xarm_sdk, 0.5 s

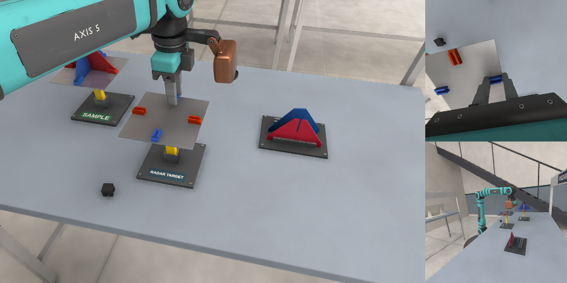R 495 -425 166, 0 2 -100, 91 -41 0, 27. Base. Camera -31 -393 557, 67 -16 -72, -22 -98 1
arm.set_servo_cartesian([495.3, -425.5, 166.0, -179.8, -1.0, 65.8])
arm.set_gripper_position(210)
base.move(0.0, 0.0, 0.0)

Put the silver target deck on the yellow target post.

arm.set_servo_cartesian([495.5, -425.4, 152.3, -179.4, -0.9, 65.8])
arm.set_gripper_position(0)
base.move(-0.1, -0.1, 0.0)
